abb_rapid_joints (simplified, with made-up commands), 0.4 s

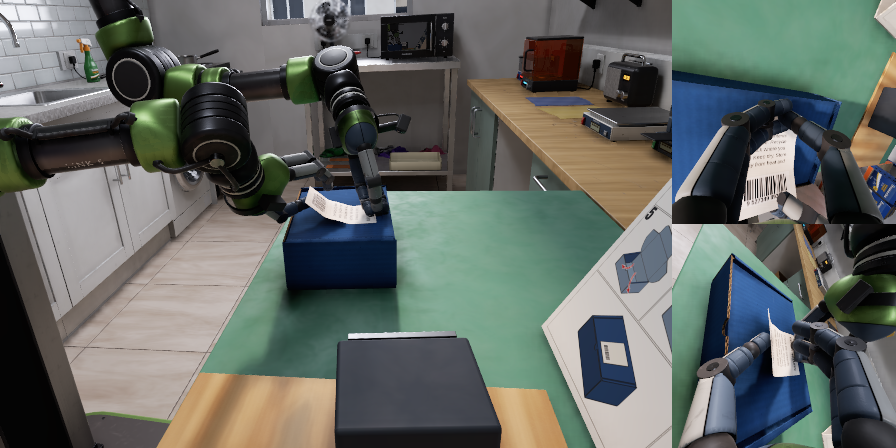R joints -19 3 91 37 -83 -28, 512 95 119, 43 84 -33, 57 3 82, 23, tips 0 -23 146, 12 17 147, -12 17 147. L joints 2 10 85 59 -73 94, 604 109 89, 27 -30 -91, 26 -89 37, 0, tips 0 2 143, 12 0 145, -12 0 143. Torso joints 699. Base. Camera 700 -577 351, -21 90 -38, 98 21 -5
T_ROB_R: MoveAbsJ [-19.0,2.6,90.9,37.4,-83.3,-27.6], v10, fine, tool0;
T_ROB_R: g_MoveTo 22.8;
T_ROB_R: Set_thumb [0.0,-22.5,145.5];
T_ROB_R: Set_index [11.5,17.5,146.9];
T_ROB_R: Set_middle [-11.5,17.2,146.9];
T_ROB_L: MoveAbsJ [2.4,9.7,84.9,59.1,-72.6,94.2], v10, fine, tool0;
T_ROB_L: g_MoveTo 0.0;
T_ROB_L: Set_thumb [0.0,2.1,143.0];
T_ROB_L: Set_index [11.5,0.1,144.7];
T_ROB_L: Set_middle [-11.5,0.2,143.2];
Set_torso [698.7];
Set_base [0.0,0.0,0.0];

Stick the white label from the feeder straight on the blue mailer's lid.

T_ROB_R: MoveAbsJ [-19.0,2.6,91.2,37.4,-83.5,-27.3], v10, fine, tool0;
T_ROB_R: g_MoveTo 18.2;
T_ROB_R: Set_thumb [0.0,-18.4,145.8];
T_ROB_R: Set_middle [-11.5,16.7,146.9];
T_ROB_L: MoveAbsJ [2.4,9.7,84.3,58.9,-72.3,93.8], v10, fine, tool0;
T_ROB_L: Set_thumb [0.0,-20.3,128.8];
T_ROB_L: Set_index [11.5,16.3,135.0];
T_ROB_L: Set_middle [-11.5,13.6,136.5];
Set_base [0.0,0.2,0.0];
